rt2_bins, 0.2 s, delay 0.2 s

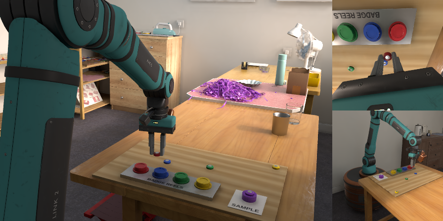R 719 -52 72, 0 -1 -100, 0 100 -1, 24. Camera -244 -292 508, 94 21 -29, 22 -97 3

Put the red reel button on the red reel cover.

0 121 133 128 128 128 128 212
